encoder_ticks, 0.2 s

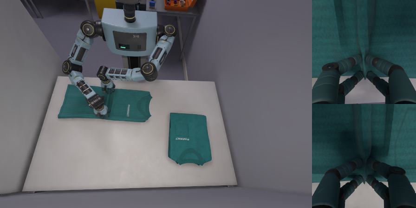R joints 39 35 -49 95 50 -97 -44, 474 -189 21, 0 0 -100, 7 100 0, 2, tips 18 -8 131, 19 11 131, -19 10 132, -19 -8 131. L joints 74 -19 -107 80 -103 76 9, 271 -173 20, 0 0 -100, -8 -100 0, 2, tips 19 8 130, 19 -10 130, -19 -7 131, -19 12 130. Torso joints 708. Base. Camera 874 83 1056, -43 9 -90, 2 100 9
2487,2449,1487,3129,2622,949,1553,2,18,-8,131,19,11,131,-19,10,132,-19,-8,131,2890,1830,830,2957,873,2914,2145,2,19,8,130,19,-10,130,-19,-7,131,-19,12,130,708,0,0,2048

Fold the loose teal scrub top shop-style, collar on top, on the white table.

2498,2451,1495,3142,2632,925,1559,0,19,19,112,19,-30,100,-19,-32,99,-19,30,100,2907,1835,848,2979,883,2930,2155,0,19,-17,114,19,28,101,-19,31,100,-19,-26,102,708,0,0,2048
